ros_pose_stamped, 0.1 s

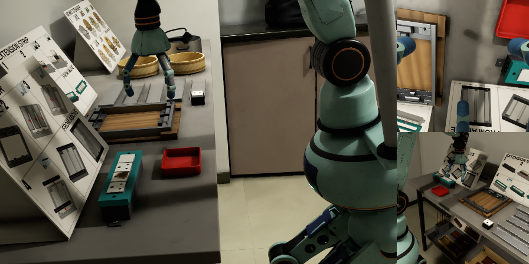R 422 40 162, -1 -1 -100, 37 93 -1, 112, tips 0 -66 147, 55 32 147, -55 32 147. Base. Camera 272 1210 510, 4 -93 -38, -100 -1 -9
pose: {position: {x: 0.4223, y: 0.0400, z: 0.1622}, orientation: {x: -0.191, y: -0.982, z: 0.007, w: 0.001}}
gripper: {position: 0.1122}
thumb: {thumb_x: 0.0000, thumb_y: -0.0659, thumb_z: 0.1467}
index: {index_x: 0.0547, index_y: 0.0318, index_z: 0.1468}
middle: {middle_x: -0.0547, middle_y: 0.0318, middle_z: 0.1468}
base: {forward: 0.0000, left: 0.0000, turn_left: 0.000}

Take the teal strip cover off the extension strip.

pose: {position: {x: 0.4394, y: 0.0891, z: 0.1540}, orientation: {x: -0.316, y: -0.949, z: 0.003, w: 0.002}}
gripper: {position: 0.1037}
thumb: {thumb_x: 0.0000, thumb_y: -0.0595, thumb_z: 0.1467}
index: {index_x: 0.0511, index_y: 0.0293, index_z: 0.1470}
middle: {middle_x: -0.0511, middle_y: 0.0293, middle_z: 0.1470}
base: {forward: -0.0001, left: 0.0000, turn_left: 0.000}
